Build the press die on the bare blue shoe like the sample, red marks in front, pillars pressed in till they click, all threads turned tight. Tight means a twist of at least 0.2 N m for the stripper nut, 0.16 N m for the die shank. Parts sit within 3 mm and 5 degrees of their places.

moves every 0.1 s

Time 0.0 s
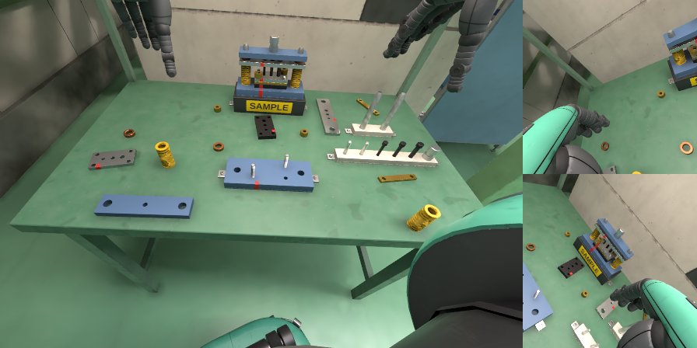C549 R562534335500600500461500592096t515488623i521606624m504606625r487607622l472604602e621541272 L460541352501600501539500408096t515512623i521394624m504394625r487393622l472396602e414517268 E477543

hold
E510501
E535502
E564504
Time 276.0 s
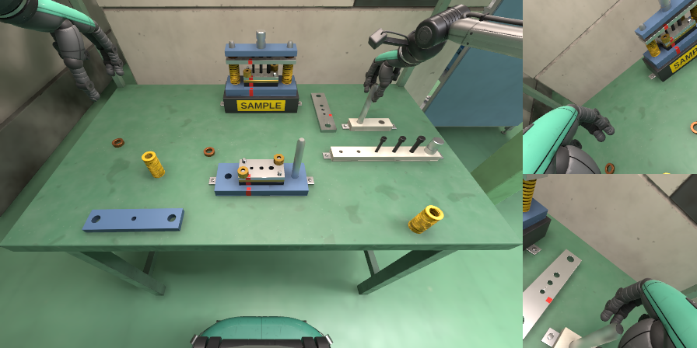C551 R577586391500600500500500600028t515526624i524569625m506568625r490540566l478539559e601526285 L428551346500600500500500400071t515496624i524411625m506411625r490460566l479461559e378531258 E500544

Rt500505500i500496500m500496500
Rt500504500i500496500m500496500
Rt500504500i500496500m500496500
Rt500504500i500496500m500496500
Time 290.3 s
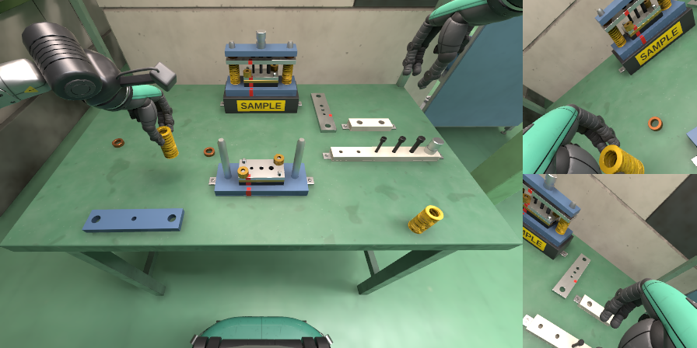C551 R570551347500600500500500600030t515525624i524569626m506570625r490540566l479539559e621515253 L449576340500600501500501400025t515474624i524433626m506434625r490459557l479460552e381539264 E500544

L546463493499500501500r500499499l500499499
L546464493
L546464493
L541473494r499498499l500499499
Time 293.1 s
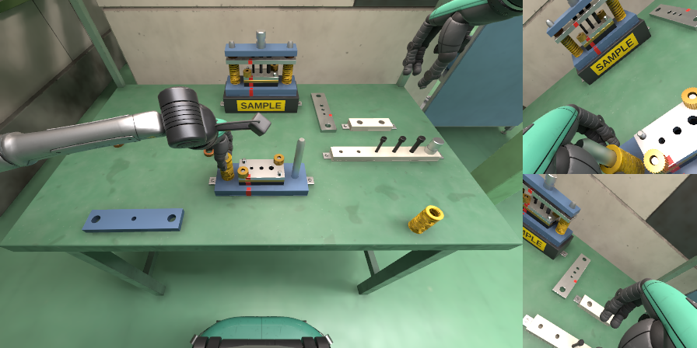C551 R570550346500600500500500600030t515525624i524569626m506570625r490540566l479539559e621515253 L478594336502600501501501400025t515474624i524433625m506434625r490457556l478458551e397547281 E500544

hold
hold
R502504494500505500500t500494500i500506500m500505500 Lt500493499i500504499m500503499
R505510486500512500500t500491500i500510500m500509500 Lt501500500i500500501m500501500
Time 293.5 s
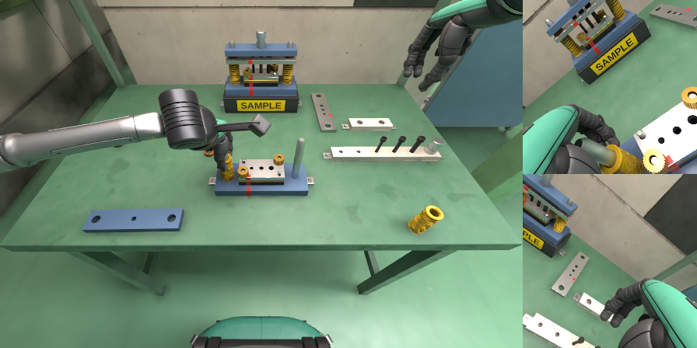C551 R571551346500600500503500600032t515523624i524570626m506571625r490540566l479539559e622515253 L478594336502600501501501400026t515474624i524433625m506434625r490457556l478458551e397547281 E500544

R508517477500521500500t500492500e506506488 L500498499t500501500i500499500m500499500
R511522471500528500500e506506487 L500496499t500501500i500498500m500498500
R513525466500532500500 L500491500t500502500i500498499
R514527464499534500500 L500484500t500503500i500498500m500498500
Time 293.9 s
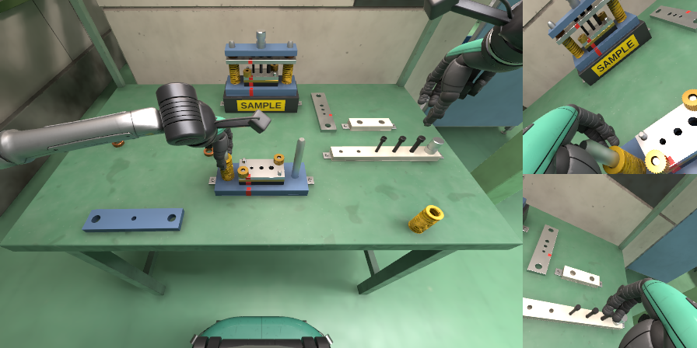C551 R576562332500600501545499589048t515516624i524579626m506578625r490540566l479539559e624519248 L478591336502600501500501400031t515476624i524430625m506431626r490457556l478458551e397547281 E500544

R514528464499535500500 L500474500t500508500i500493500m500492500r500502504l501502503
R514529464499535500500 L500465500l500501503
R514529463499535500500 L500458500r500502507l501502506
R514529463499535500500 L497454501r500500504l500501504
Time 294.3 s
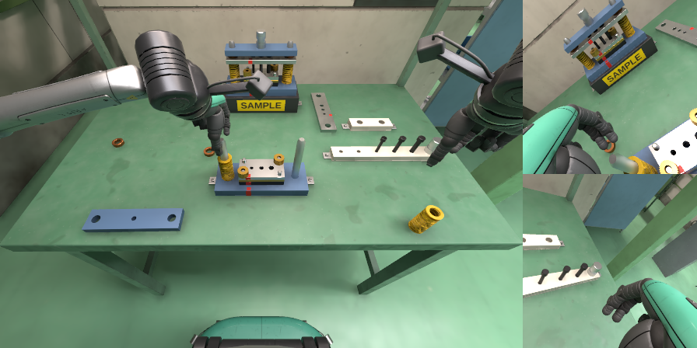C551 R582574317499600501583500555048t515516624i524579626m506578625r490540566l479539559e626523245 L478576336502600501500501400045t515483624i524423625m506423626r490459562l478460556e397541283 E500544

R514529464499535500500e499504501 L482456505r500500504
R513530466499535500500e499502502 L464462508l500500502
R510531472499532499500 L450471510r500500502
R507532480498527499500 L443478512499500501500r500500502l501500502
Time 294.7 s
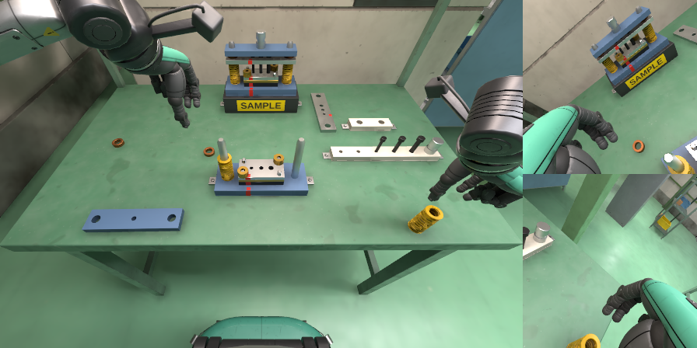C551 R587587304500600501599500510048t515516624i524579626m506578625r490540566l479539559e626525246 L462561339502600501500501400045t515484624i524423625m506423626r490459565l478460558e389535276 E500544

R504526490498516500500 L440480513
R502519497499506500500 L441482513r500501501
R501510499 L444484512
L450485510
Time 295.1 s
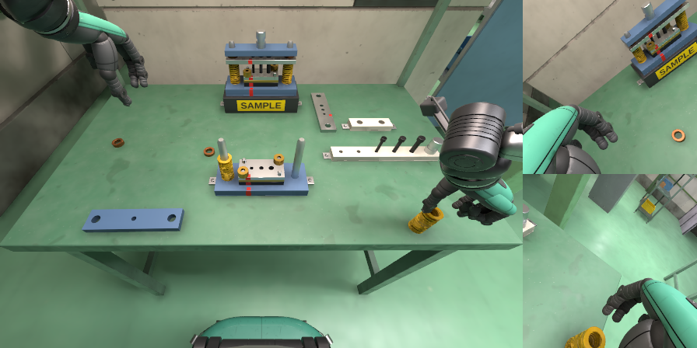C551 R588594302500600500600500500048t515516624i524579626m506578625r490540566l479539559e625526249 L437554344501600500500500400045t515484624i524423625m506423626r490460566l479460559e380533263 E500544

L462488508
L474492505500500501500
L487496503
hold
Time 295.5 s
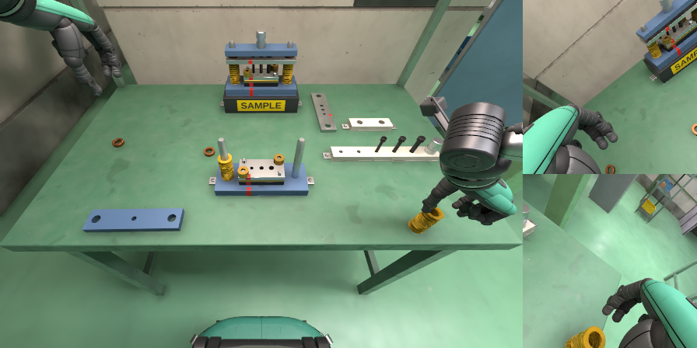C551 R588594302500600500600500501048t515516624i524579626m506578625r490540566l479539559e625526249 L428551346500600500500500400045t515484624i524423625m506423626r490460566l479460559e378532259 E500544

hold
hold
hold
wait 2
L501500500
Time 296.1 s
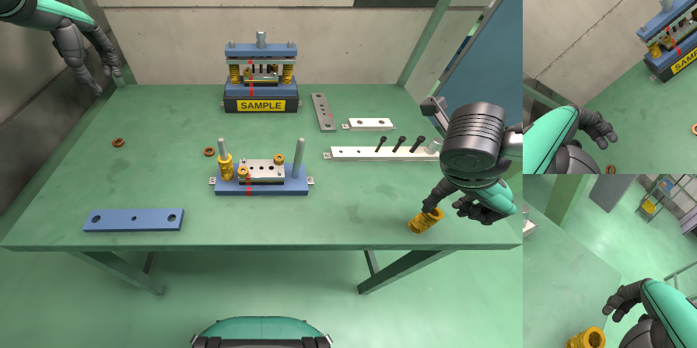C551 R588594302500600500600500501048t515516624i524579626m506578625r490540566l479539559e625526249 L428551346500600500500500400045t515484624i524423625m506423626r490460566l479460559e378532259 E500544

hold
hold
hold
R498503501
R497506501
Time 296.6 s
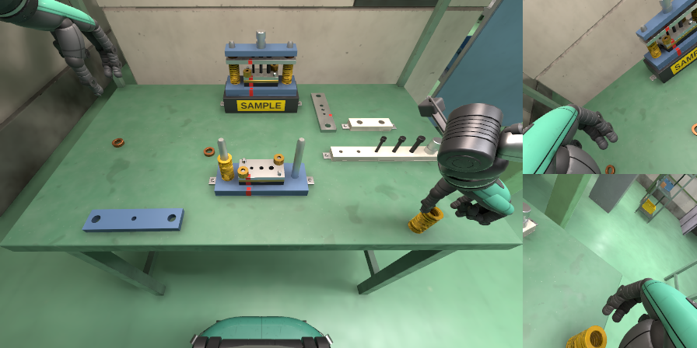C551 R587595302500600500600500501048t515516624i524579626m506578625r490540566l479539559e625526249 L428551346500600500500500400045t515484624i524423625m506423626r490460566l479460559e378532259 E500544

R498511501
R499515500501501500500
R500515500e499508502
R500511500
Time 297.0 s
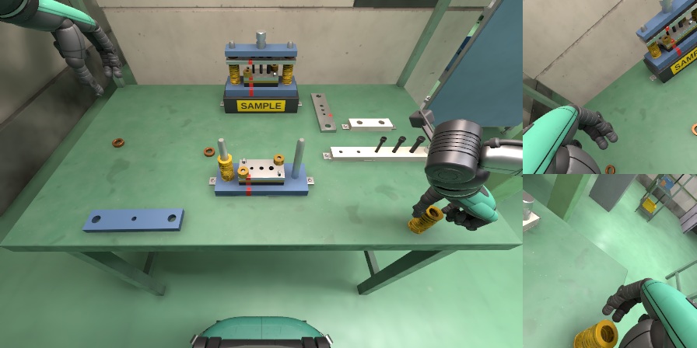C551 R587601303500600500600500500048t515516624i524579626m506578625r490540566l479539559e624528252 L428551346500600500500500400045t515484624i524423625m506423626r490460566l479460559e378532259 E500544

R500506499
hold
R500500500
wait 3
Rt500506500i500494500m500495500
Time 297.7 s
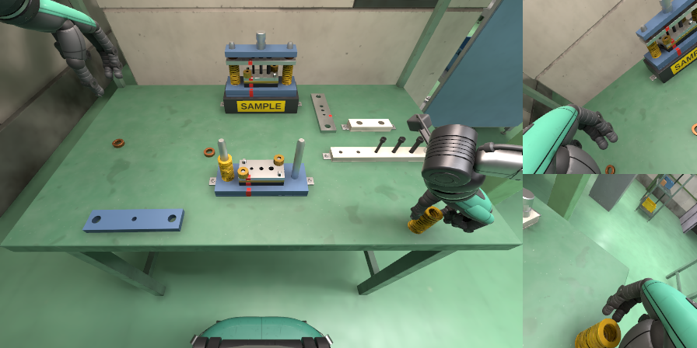C551 R587602303500600501600500500048t515516624i524579626m506578625r490540566l479539559e624529252 L428551347500600500500500400045t515484624i524423625m506423626r490460566l479460559e378532259 E500544

hold
Ri500494500m500495500
Rt500504500i500494500m500495500
Rt500503500i500494500m500495500
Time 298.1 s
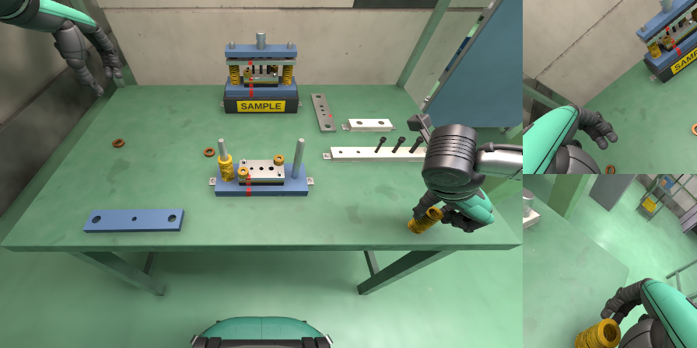C551 R587602303500600501600500500036t515521624i524572626m506573625r490540566l479539559e624529252 L428551347500600500500500400045t515484624i524423625m506423626r490460566l479460559e378532259 E500544

Rt500503500i500493500m500495500
Rt500504500i499493500m500495500
Rt500504500i499498499m500495500
Rt500499500m500495500
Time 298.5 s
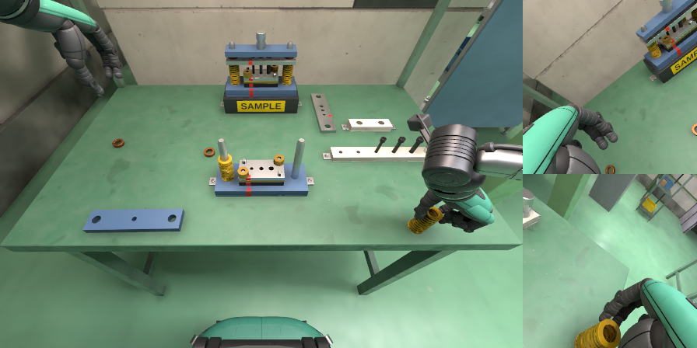C551 R587602303500600501600500500028t515524625i524566626m506566625r490540566l479539559e624529252 L428551347500600500500500400045t515484624i524423625m506423626r490460566l479460559e378532259 E500544

Rt500504499i500495498m500499499
Rt501510498i499491499m500498499r500500498l500500499
Rt501513497m500498498r500500497l500500497
R500496500m500497499r500500497
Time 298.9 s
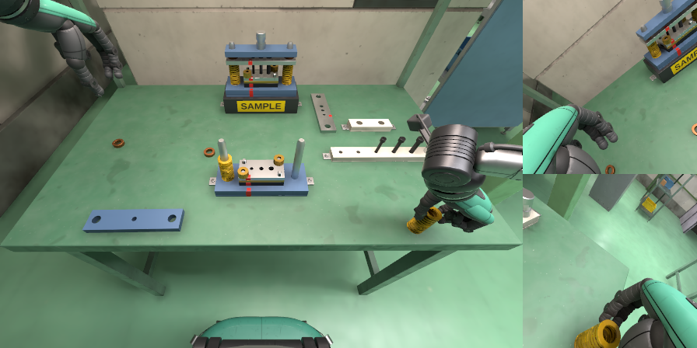C551 R587602303500600501600500500027t514524624i524565626m506565625r490540564l479539558e624529252 L428551347500600500500500400045t515484624i524423625m506423626r490460566l479460559e378532259 E500544

R500490500i499493498r500500497l501500497
R494480503500494500500r500500497
R483470508500485500500i499492498r500500497l501501498
R470464514500477500500i499491498m500496499r500500497l500500498
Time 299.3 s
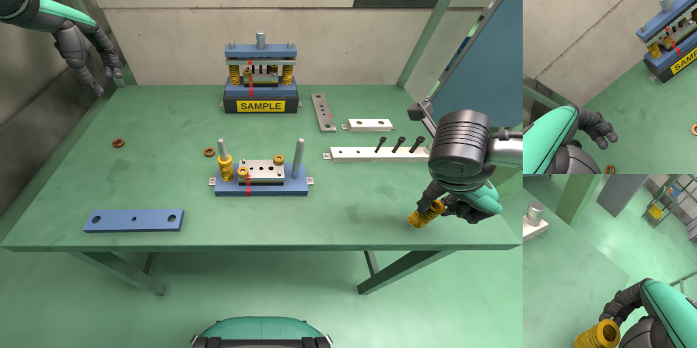C551 R584594304500600500599500510026t514525624i524566626m506566625r490540561l479540555e624527252 L428551346500600500500500400045t515484624i524423625m506423626r490460566l479460559e378532259 E500544

R459464520500471500500t502513497i499491497m500495498l500500498
R451467524500468500500t502514497i498490497r500501497l500500498e485478527
R449469525500467500500t502515497m500495498l500501498e482476527
R449469525500467500500e481476524
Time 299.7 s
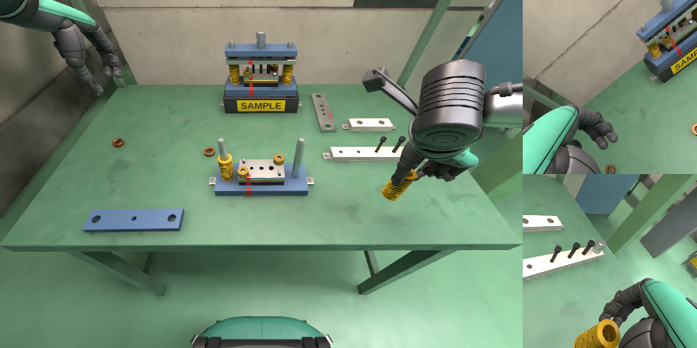C551 R564580313500600500585500553026t515524624i524565626m506565625r491540557l479540552e618518262 L428551346500600500500500400045t515484624i524423625m506423626r490460566l479460559e378532259 E500544

R449468525500467501500r499501499l500501499e480478521
R449469524500467501500e481480518
R449468525501467501500
R449469525501467501500i499490497r500502499l500501499
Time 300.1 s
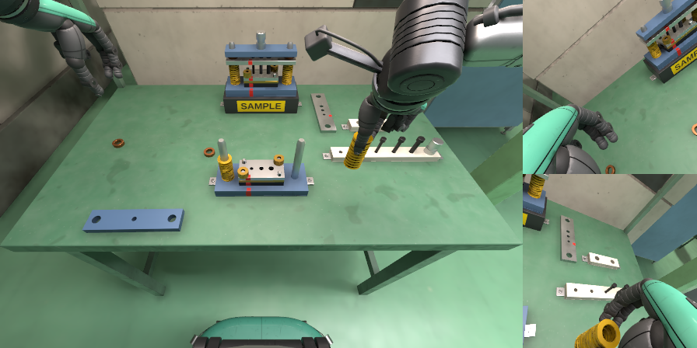C551 R543567324501600499550500587026t515525624i524565626m506565625r490541557l478541551e609509271 L428551346500600500500500400045t515484624i524423625m506423626r490460566l479460559e378532259 E500544

R449470525500467501500
R455479522500469501500e484493513
R466493518501473501500e490498509
R479504511501481501500
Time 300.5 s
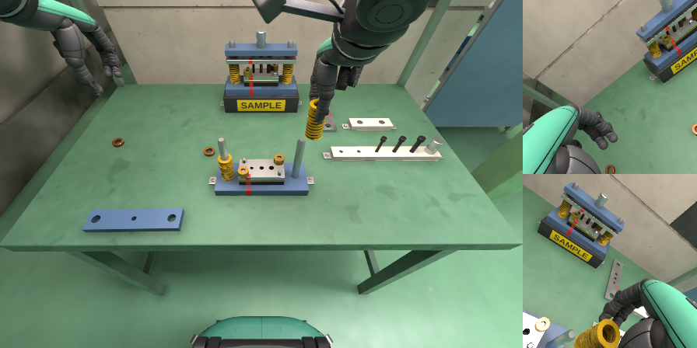C551 R524559333501600499507501600026t515525624i524565626m506565625r490543556l478542551e602506277 L428551346500600500500500400045t515484624i524423625m506423626r490460566l479460559e378532259 E500544

R492508505
R499508501
R501504500500500501500
hold
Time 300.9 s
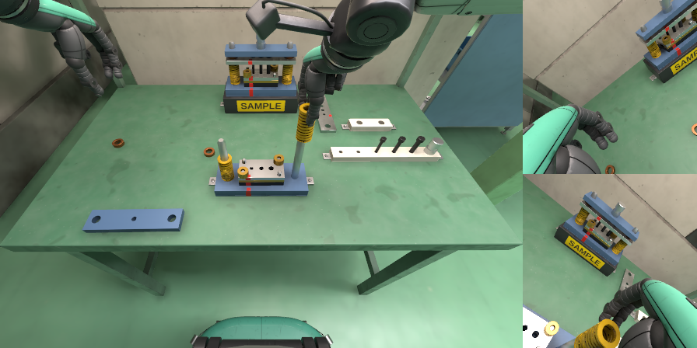C551 R521562334500600499500501600026t514525624i524565626m506565625r490543556l478542551e602508278 L428551346500600500500500400045t515484624i524423625m506423626r490460566l479460559e378532259 E500544

hold
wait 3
R501500500
hold
hold
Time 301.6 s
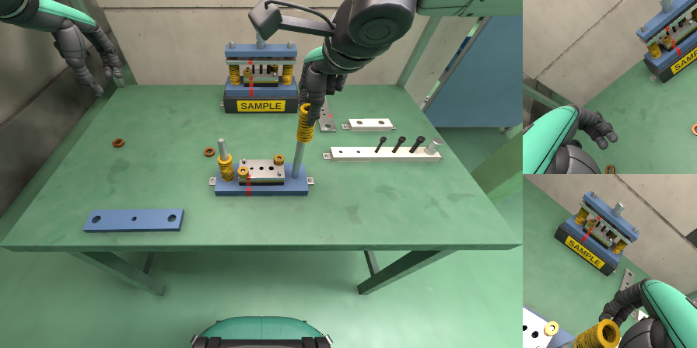C551 R521562334500600499499501600026t514525624i524565626m506565625r490543556l478542551e602508278 L428551346500600500500500400045t515484624i524423625m506423626r490460566l479460559e378532259 E500544

hold
R499504501501500501500
R498510502502500502500
R499513501502500502500
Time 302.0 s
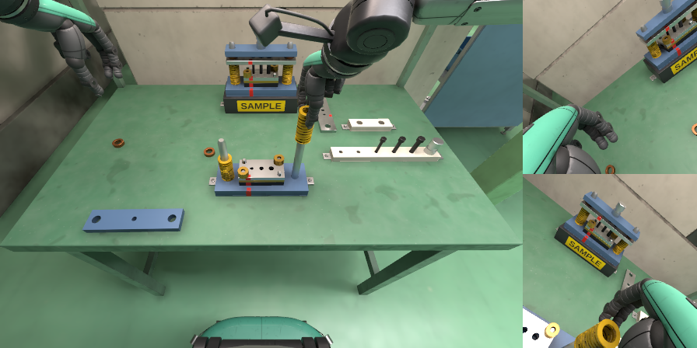C551 R521564335498600501499499600026t514525624i524565626m506565625r490543556l478542551e603509278 L428551346500600500500500400045t515484624i524423625m506423626r490460566l479460559e378532259 E500544

R500515500t503515496
R500520500
R500527500
R500530500e498509505
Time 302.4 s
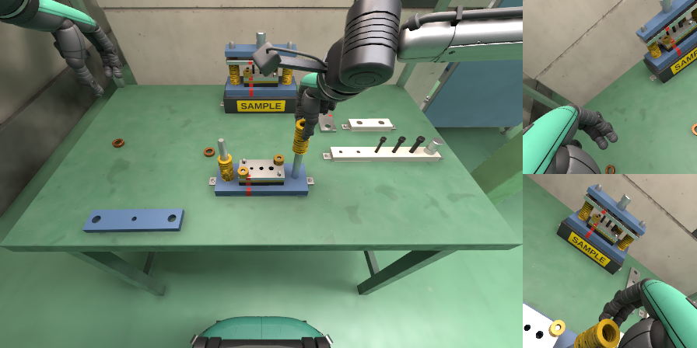C551 R521573335497600502499498600026t515525624i524565626m506565625r490543556l478542551e603513280 L428551346500600500500500400045t515484624i524423625m506423626r490460566l479460559e378532259 E500544

R500531500e496509506
R500531500e497510507
R500531499
R500528499
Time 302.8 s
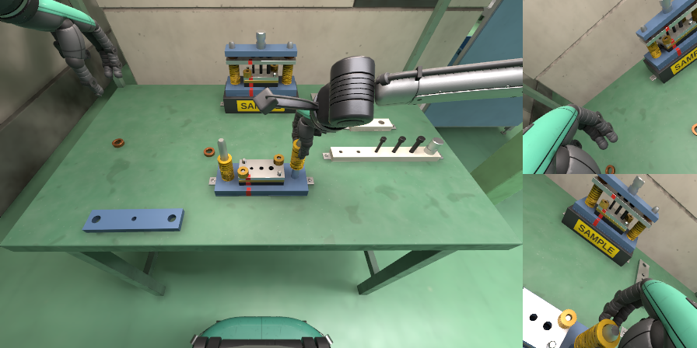C551 R521587335497600501499499600026t515525624i524565626m506565625r490543556l478542551e602517282 L428551346500600500500500400045t515484624i524423625m506423626r490460566l479460559e378532259 E500544

R500524500
R500518500
R500511500
R500504500
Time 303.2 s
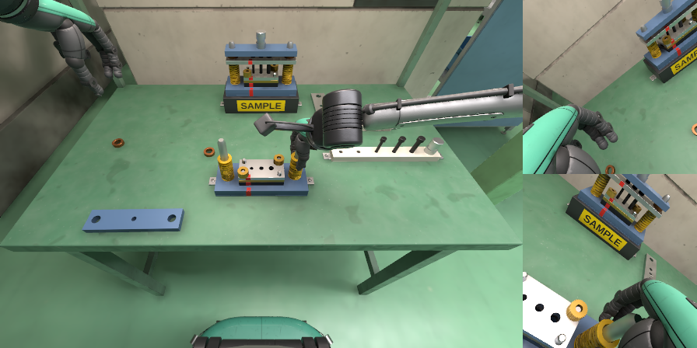C551 R521595335497600502499498600026t515524624i524565626m506565625r490543556l478542551e601522284 L428551346500600500500500400045t515484624i524423625m506423626r490460566l479460559e378532259 E500544

hold
hold
Rt501512497i499493498m500497499
Rt500504500i500497500m500499500
R500498500t500499500i500501500m500501500
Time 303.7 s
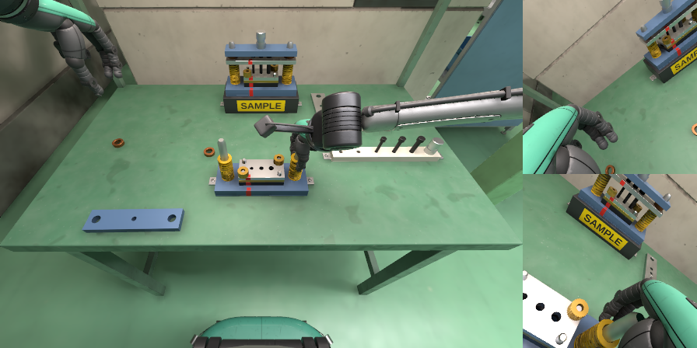C551 R521596335497600502499498600026t515524624i524565626m506565625r490543556l478542551e601522284 L428551346500600500500500400045t515484624i524423625m506423626r490460566l479460559e378532259 E500544

R500496499t500499500i500501500m500501500
R500491499t500499500i500502500m500502500
R500484500t500498500i500502500m500503500
R500474500t500495500i499507500m500506500r500499501l500499501e500485496
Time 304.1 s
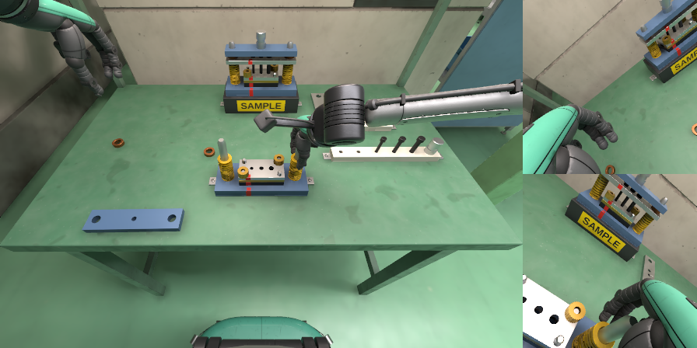C551 R521592335497600502499498600031t515522625i525568626m506568625r490543556l478542551e601520283 L428551346500600500500500400045t515484624i524423625m506423626r490460566l479460559e378532259 E500544

R500465500t500490500i499512499m500511500r500499502
R500457499t500486500i499516499m500515500r500498506l501498505
R503455499500499500500t500488500i500513499m500514500r500499504l500499503
R520467502500490499500t500494500r500497504l501499506
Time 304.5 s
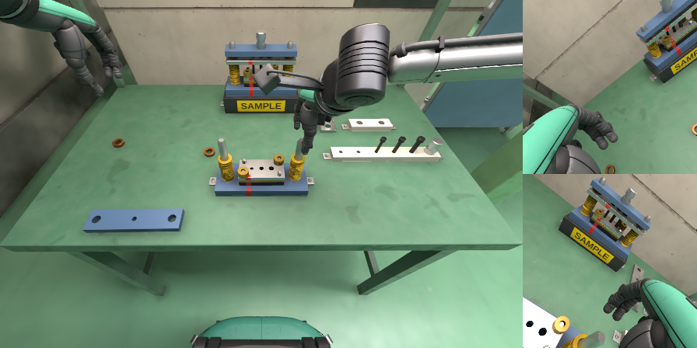C551 R521575335497600502499498600060t515509625i524584625m506583625r490541561l478540554e603513280 L428551346500600500500500400045t515484624i524423625m506423626r490460566l479460559e378532259 E500544

R540484505500481499500r500498503
R555501506499478499500r500499503l501499504e540518455
R561511506500477499500e536522452
R562514507500477499500r500501501e529523455
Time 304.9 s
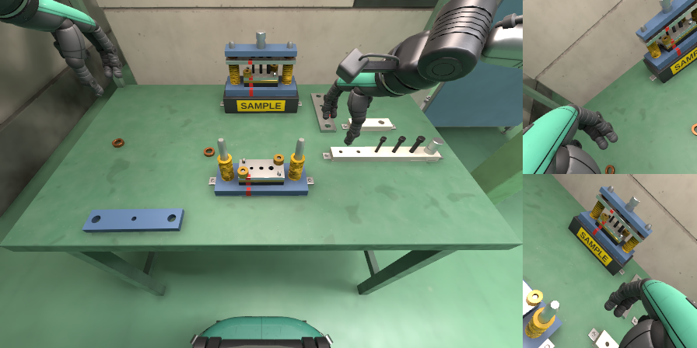C551 R542573337498600501469499595065t515507625i524587625m506587625r490539564l479539559e618520262 L428551346500600500500500400045t515484624i524423625m506423626r490460566l479460559e378532259 E500544

R562515507500477499500r500501501e521522462
R561515506500477498500r500501501e514517470
R561517506500477498500r500501502e508513479
R561516507500476499500
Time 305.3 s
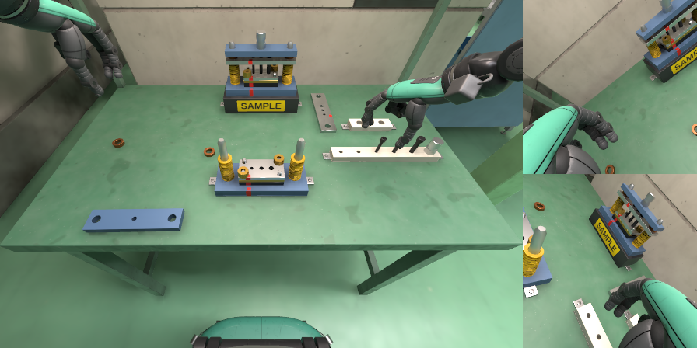C551 R568580341499600500440499580065t515507625i524587625m506587625r490540565l479539559e625528249 L428551346500600500500500400045t515484624i524423625m506423626r490460566l479460559e378532259 E500544

R560515507500476499500
R556514506500478499500
R550512505500480499500
R538509504500485499500
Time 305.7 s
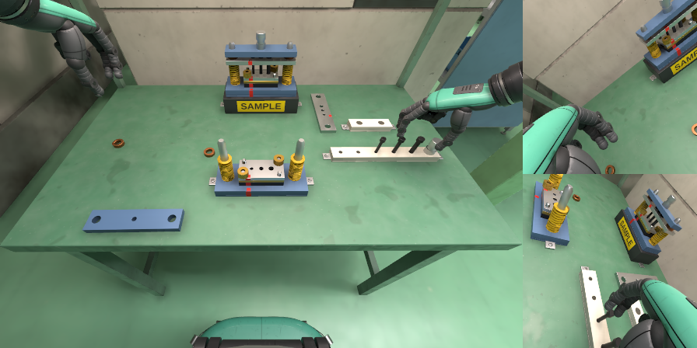C551 R592586344499600500418499557065t515507625i524587625m506587625r490541566l479539559e625530250 L428551347500600500500500400045t515484624i524423625m506423626r490460566l479460559e378532259 E500544

R526506503500490499500
R513503501500494499500
hold
hold
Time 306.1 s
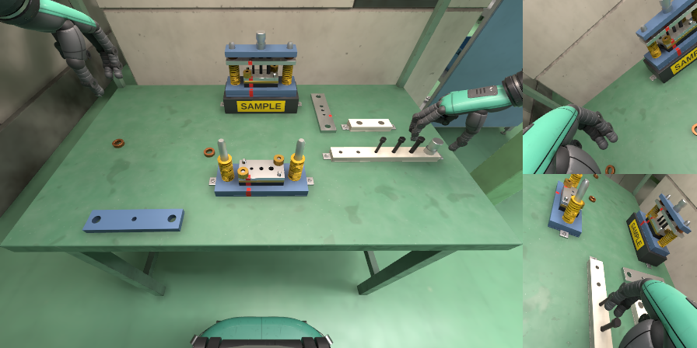C551 R599588344500600500412500548065t515507625i524587625m506587625r490541566l479539559e624530253 L428551347500600500500500400045t515484624i524423625m506423626r490460566l479460559e378532259 E500544

hold
B501499503
B502497513
B505494528
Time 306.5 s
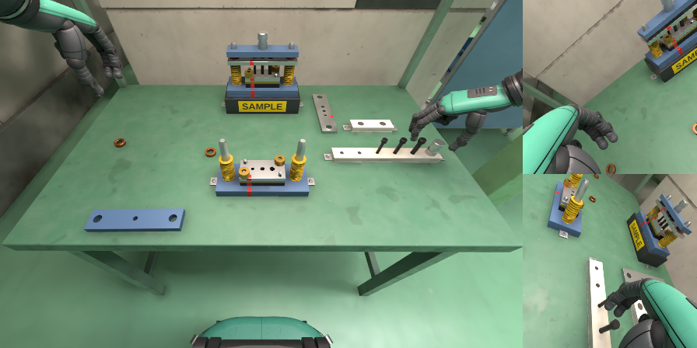C551 R599588344500600500412500548065t515507625i524587625m506587625r490541566l479539559e624530254 L428551347500600501500501400045t515484624i524423625m506423626r490460566l479460559e378532258 E500544

R500500501 B508491542
B510488554
B512486563
B513484570
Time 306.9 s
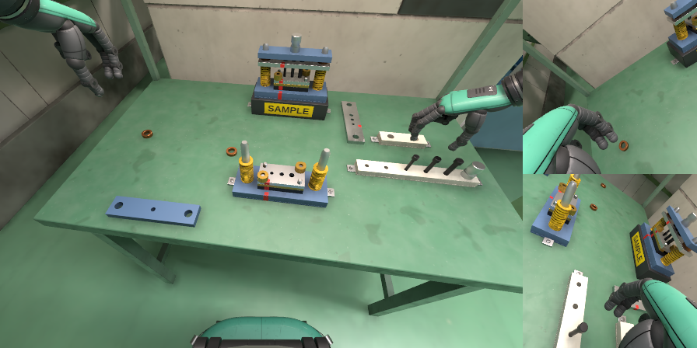C551 R599588345500600500412500548065t515507625i524587625m506587625r490541566l479539559e624530253 L428551347500600500500500400045t515484624i524423625m506423626r490460566l479460559e378532259 E500544

B514484573
B514484573
B513485570
B512486564
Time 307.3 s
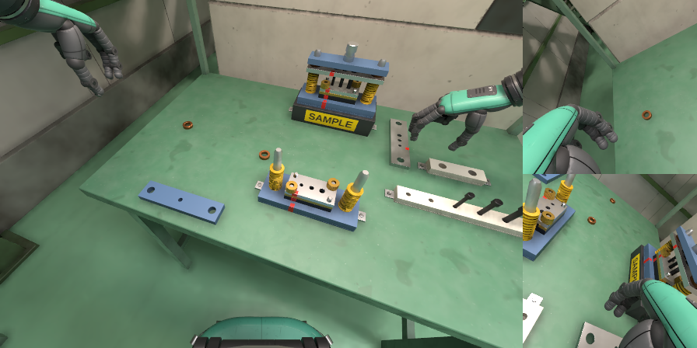C551 R599588345500600500412500548065t515507625i524587625m506587625r490541566l479539559e624530253 L428551346500600500500500400045t515484624i524423625m506423626r490460566l479460559e378532259 E500544

B510488554
B508491542
B505494529
B502497515
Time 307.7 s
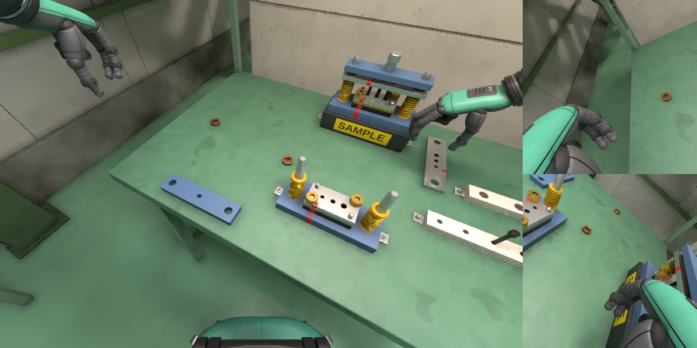C551 R599588344500600500412500548065t515507625i524587625m506587625r490541566l479539559e624530253 L428551346500600500500500400045t515484624i524423625m506423626r490460566l479460559e378532259 E500544

hold
hold
hold
hold
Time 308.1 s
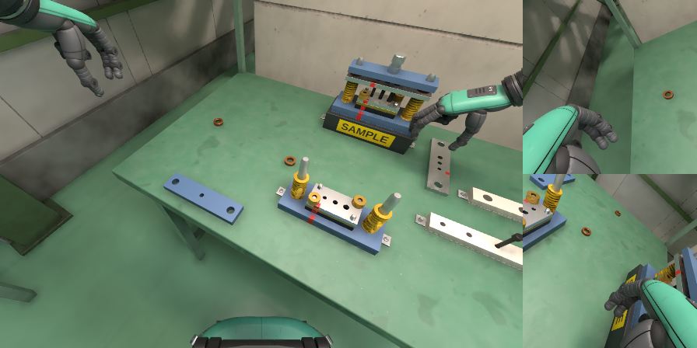C551 R599588345500600500412500548065t515507625i524587625m506587625r490541566l479539559e624530253 L428551347500600501500501400045t515484624i524423625m506423626r490460566l479460559e378532259 E500544

R507504502
R516509503
R526516504
R534521505
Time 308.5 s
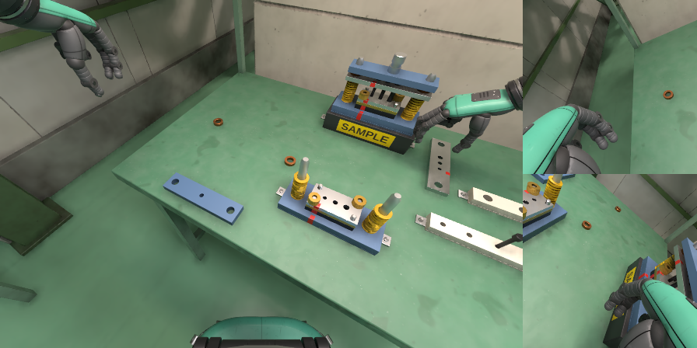C551 R606592346500600500412500548065t515507625i524587625m506587625r490541566l479539559e623531255 L428551347500600500500500400045t515484624i524423625m506423626r490460566l479460559e378532259 E500544

R540526507
R540528507
R529528505
R517524503
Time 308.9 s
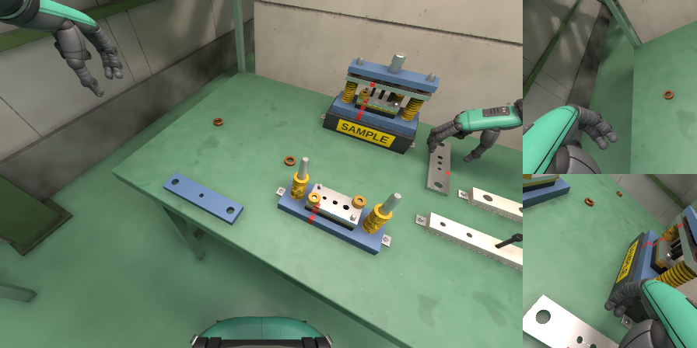C551 R621603349499600500412500548065t515507625i524587625m506587625r490541566l479539559e619536263 L428551346500600500500500400045t515484624i524423625m506423626r490460566l479460559e378532259 E500544

R507516501
R502508500
R500503500
hold
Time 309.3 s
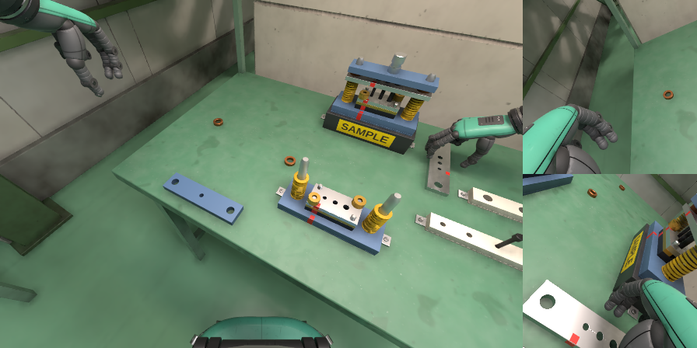C551 R623608349500600500412500548065t515507625i524587625m506587625r490541566l479539559e618539266 L428551347500600500500500400045t515484624i524423625m506423626r490460566l479460559e378532259 E500544

R500500500500501500500
hold
hold
R498500502500499500500
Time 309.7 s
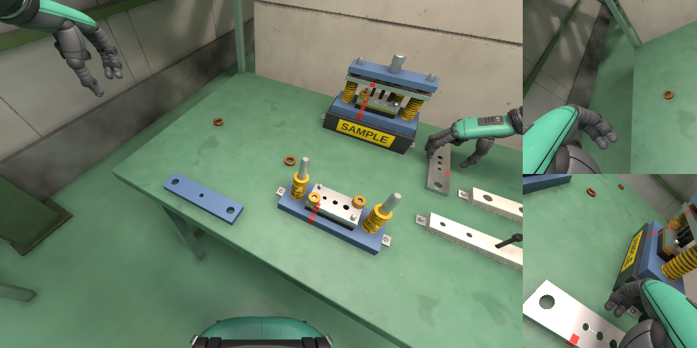C551 R623608349500600500413500549065t515507625i524587625m506587625r490541566l479539559e618539265 L428551347500600500500500400045t515484624i524423625m506423626r490460566l479460559e378532259 E500544

R497502504
R497512504501499499500
R499520502e495506507
R500515500500500500500
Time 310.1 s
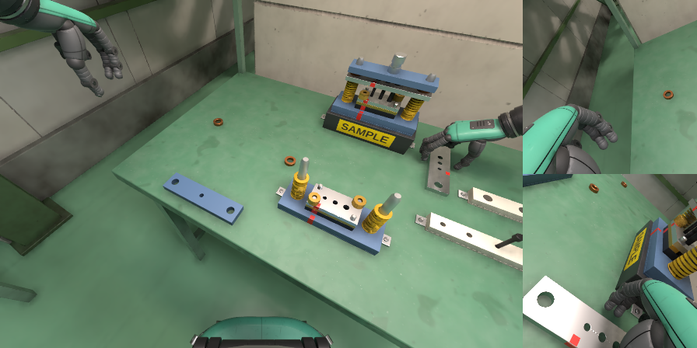C551 R622613351500600501412500548065t515507625i524587625m506587625r490541566l479539559e616541268 L428551347500600500500500400045t515484624i524423625m506423626r490460566l479460559e378532259 E500544

R500505499
hold
hold
Rt501502499i500496500m500497500
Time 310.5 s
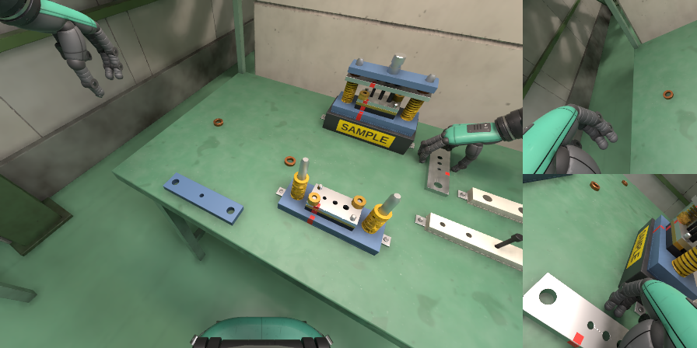C551 R622614351500600500412500548065t514507625i524587625m506587625r490541566l479539559e616541268 L428551347500600500500500400045t515484624i524423625m506423626r490460566l479460559e378532259 E500544

Rt501504499i500494500m500495500
Rt500504500i500494500
Rt500505500i500494500m500495500
Rt500505500i500495500m500495500
